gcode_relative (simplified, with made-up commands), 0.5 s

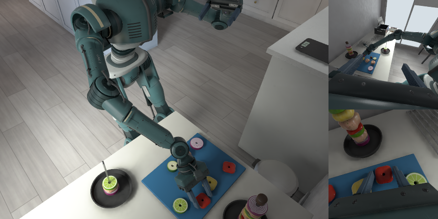R 698 -323 31, 65 -11 -76, -16 -99 0, 54. L 403 98 436, 11 -93 -36, -99 -7 -12, 110. Base. Camera 829 -681 853, -45 52 -72, 75 66 0

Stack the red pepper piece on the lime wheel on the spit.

T1 G91 G1 X0.0 Y0.0 Z0.0 A0.0 B0.0 C0.0 S44.8
